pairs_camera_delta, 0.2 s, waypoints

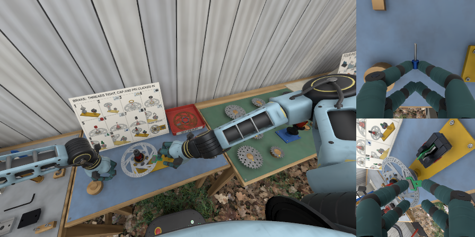R -55 158 520, -65 37 66, 66 71 25, 18, tips 18 -17 131, 19 17 131, -19 17 131, -19 -17 131. L -311 249 564, 0 65 76, 95 -24 21, 5, tips 19 10 131, 19 -11 131, -19 -5 130, -19 5 130. Base. Camera 1403, 0 -65 -76

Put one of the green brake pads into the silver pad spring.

R: position x=+10 y=+22 z=+0 rotation rx=+12.1 ry=-23.5 rz=-3.0 grip=+1 thumb thumb_x=+0 thumb_y=+0 thumb_z=+0 middle middle_x=+0 middle_y=-1 middle_z=+0 ring ring_x=+0 ring_y=+1 ring_z=+0 | L: position x=+0 y=+0 z=+0 rotation rx=+0.1 ry=+0.2 rz=+0.3 grip=-5 thumb thumb_x=+1 thumb_y=-15 thumb_z=-7 index index_x=-2 index_y=+26 index_z=-15 middle middle_x=+0 middle_y=+19 middle_z=-11 ring ring_x=+0 ring_y=-18 ring_z=-11 | base forward=+0 left=+0 turn_left=+0.0
